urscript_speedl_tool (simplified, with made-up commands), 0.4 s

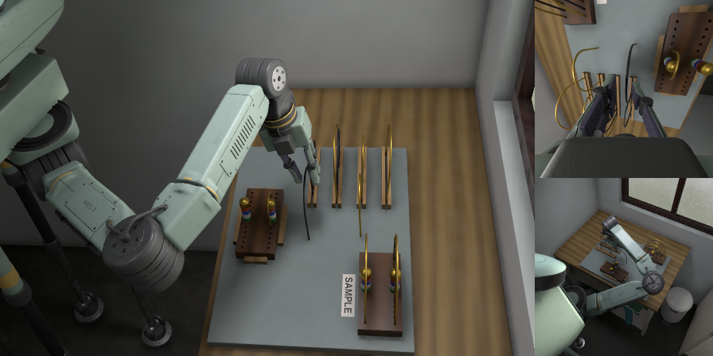R -22 970 894, 25 97 -3, -96 25 11, 24. Base. Camera 1126, -7 74 67, 100 10 0

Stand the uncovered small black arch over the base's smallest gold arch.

speedl(in_tool([-0.043, 0.001, -0.069, 0.00, 0.00, 0.00]), a=5)
rq_move(204)
set_base([0.000, 0.000, 0.000])
